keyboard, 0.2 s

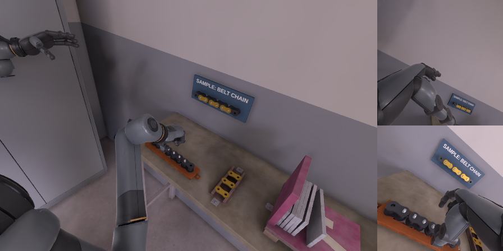R -12 482 512, 13 97 19, 69 -22 69, 28, tips 17 17 109, 27 80 114, 6 44 75, -13 40 66. L -456 203 700, 96 19 -22, -28 39 -88, 96, tips 17 13 122, 29 -106 123, 6 -107 125, -18 -107 121. Base. Camera 568, 6 60 80, 99 -10 0

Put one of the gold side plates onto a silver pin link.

R> d30 r1 s26 i6 e1 l4 x11 thumb 0 3 0 index 0 -7 0
